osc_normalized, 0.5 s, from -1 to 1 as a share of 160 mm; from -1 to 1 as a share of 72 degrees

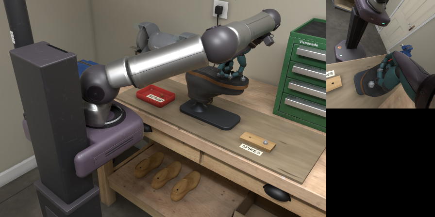R 522 -167 219, -1 0 -100, -69 72 1, 4, tips 18 33 106, 19 59 108, 7 45 63, -10 42 56, -22 42 51. Base. Camera -453 -669 727, 66 55 -51, 65 -76 1

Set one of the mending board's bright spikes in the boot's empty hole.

[-0.003, 0.006, -0.019, -0.001, -0.002, 0.088, 1.00, 0.000, 0.000, 0.000, -0.001, -0.002, -0.009, 0.000, 0.000, 0.000, 0.003, 0.007, -0.004, 0.000, 0.000, 0.000, 0.000, 0.000, 0.000]
